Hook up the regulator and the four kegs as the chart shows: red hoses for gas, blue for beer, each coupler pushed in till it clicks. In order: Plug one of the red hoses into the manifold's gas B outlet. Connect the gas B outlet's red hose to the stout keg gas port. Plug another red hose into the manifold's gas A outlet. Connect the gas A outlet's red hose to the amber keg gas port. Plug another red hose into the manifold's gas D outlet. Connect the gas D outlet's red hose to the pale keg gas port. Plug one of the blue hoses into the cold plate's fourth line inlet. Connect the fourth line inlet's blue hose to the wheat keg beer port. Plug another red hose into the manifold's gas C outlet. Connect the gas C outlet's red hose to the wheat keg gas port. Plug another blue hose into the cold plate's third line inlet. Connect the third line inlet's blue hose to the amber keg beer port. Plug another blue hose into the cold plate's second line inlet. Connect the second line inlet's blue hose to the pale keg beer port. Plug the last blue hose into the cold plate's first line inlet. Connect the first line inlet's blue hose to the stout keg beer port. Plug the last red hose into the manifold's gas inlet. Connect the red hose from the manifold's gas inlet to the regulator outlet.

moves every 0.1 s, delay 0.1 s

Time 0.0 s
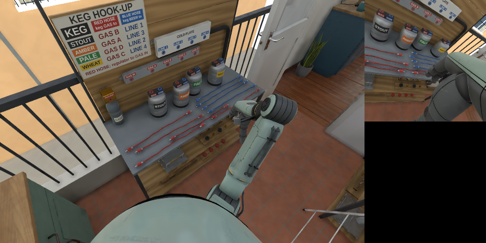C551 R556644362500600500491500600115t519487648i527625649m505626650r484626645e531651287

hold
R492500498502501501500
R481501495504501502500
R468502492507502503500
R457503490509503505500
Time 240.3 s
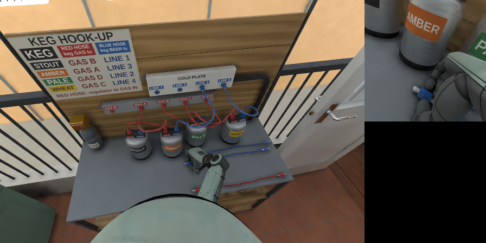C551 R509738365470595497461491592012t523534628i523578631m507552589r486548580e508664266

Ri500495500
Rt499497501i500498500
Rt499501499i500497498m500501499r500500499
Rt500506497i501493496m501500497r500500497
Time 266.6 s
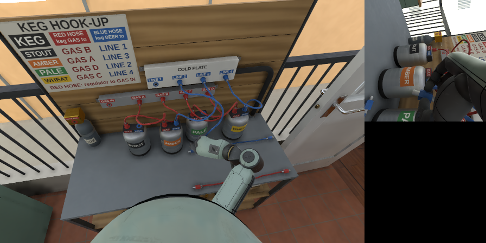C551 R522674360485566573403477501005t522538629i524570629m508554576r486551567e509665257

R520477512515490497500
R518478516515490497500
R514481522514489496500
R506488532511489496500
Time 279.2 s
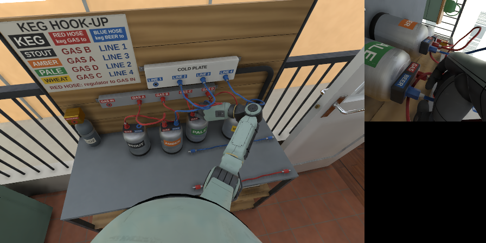C551 R527665407465540585408500461014t522533629i523580630m508552590r486548581e531643299

R512481467
R512477465
R513477463
R518483459499500500500
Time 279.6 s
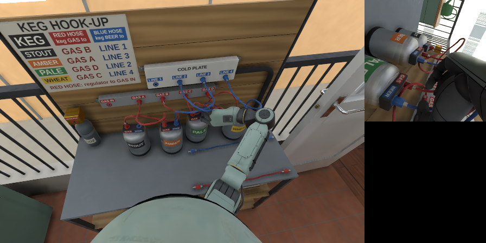C551 R532656392465540585408500462014t522533629i523580630m508552590r486549580e531649291

R520492459497503501500
R515498465494509504500
R509501472491513505500
R504502477490514505500
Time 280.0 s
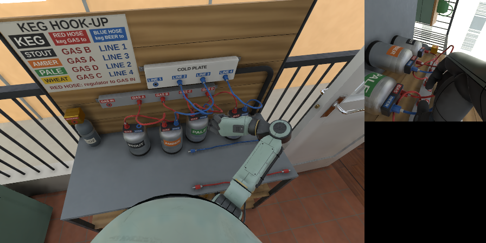C551 R540653376473545585404495472014t522533629i523580630m508552590r486549580e531654280

R502502480490514504500
R503502481490514504500
R503501481491514505500
R503501482491515505500
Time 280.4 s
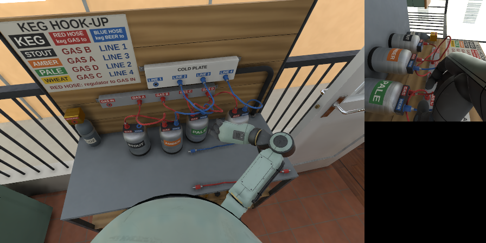C551 R542654366488557581401486495014t522533629i523580630m508552590r486549580e526659271

R502502482490515505500
R502502482490514504500
R502502482490514504500
R501505482490514505500
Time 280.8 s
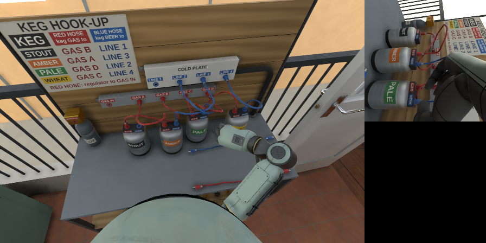C551 R544655358501568573404481520014t522533629i523580630m508552590r486549580e520662264

R499508483490514505500
R497512484489514504500
R493518485489513504500
R488526486488512504500
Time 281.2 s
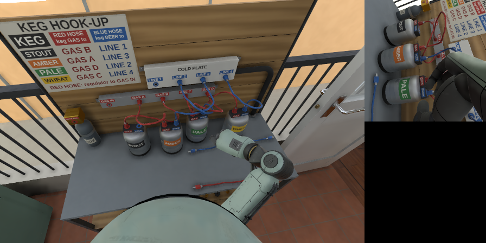C551 R543661350511580559413479544014t522533629i523580630m508552590r486549580e514664258

R483533488488511504500
R479539490488510503500
R477543492488509503500
R476544495488509504500
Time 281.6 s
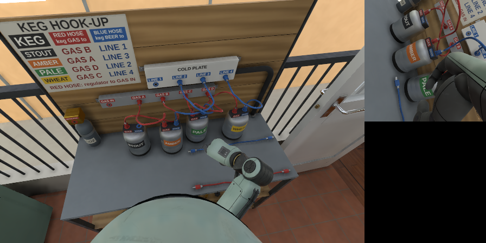C551 R536677344515590541423485561014t522533629i523580630m508552590r486549580e504666250

R476542501489510504500
R476537513490512503500
R477528526491514503500
R480517539494515502500
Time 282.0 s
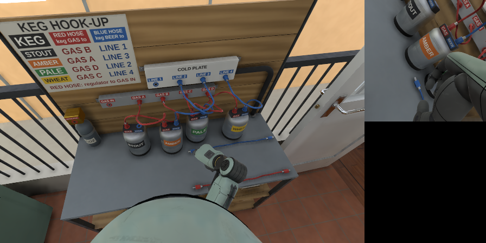C551 R525695346515596522435493576014t522533629i523579630m508552590r486549580e498667243

R484510548496516502500
R486505551497516502500
R486507549498514501500
R488515542498512501500
